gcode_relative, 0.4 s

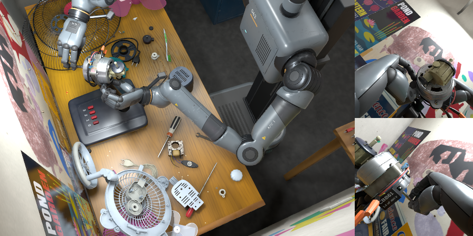R 766 -62 400, 36 37 -86, 46 73 50, 2, tips 16 37 123, 24 56 125, 6 55 124, -14 43 56. L 697 21 370, 69 -67 26, -59 -74 -33, 0, tips 17 -36 106, 25 -54 109, 6 -44 74, -13 -41 66. Base. Camera 676 587 1384, -16 -35 -93, -94 33 4

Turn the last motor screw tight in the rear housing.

T1 G91 G1 X0.0 Y0.0 Z0.0 A0.0 B0.0 C0.0 S0.0
T2 G91 G1 X0.9 Y0.5 Z1.4 A18.8 B-10.2 C-4.5 S0.0
T2 M100 (thumb) 0.9 -7.0 -3.7
T2 M100 (index) -0.4 6.0 -4.5
T2 M100 (middle) 0.0 -0.1 -3.7
T2 M100 (ring) 0.0 -0.1 -2.7
